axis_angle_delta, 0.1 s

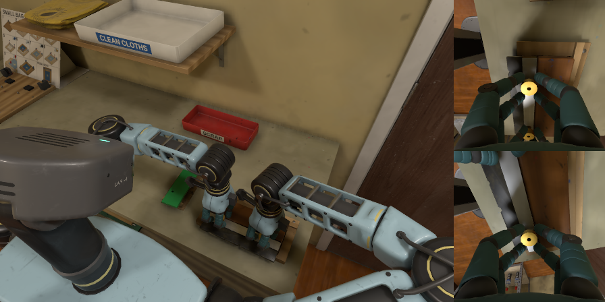R 335 -182 863, 0 0 -100, 96 -28 0, 13, tips 18 -15 131, 19 15 131, -19 15 131, -19 -14 131. L 342 -52 863, 0 0 -100, 100 -5 0, 13, tips 19 15 131, 19 -15 131, -19 -15 131, -19 15 131. Base. Camera -8 -245 1538, 63 29 -72, 40 -91 -2

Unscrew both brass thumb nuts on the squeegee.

right position: -0.1 0.0 0.0; rotation: 0.00 0.00 -1.00 41.0; thumb: 0.0 0.0 0.0; index: 0.0 0.1 0.0; middle: 0.0 0.0 0.0; ring: 0.0 -0.1 0.0
left position: 0.0 0.0 0.0; rotation: 0.00 -0.01 -1.00 41.0; gripper: 1.4; thumb: 0.0 0.0 0.0; index: 0.0 0.1 0.0; middle: 0.0 0.0 0.0; ring: 0.0 0.0 0.0
base: 0.0 0.0 0.0
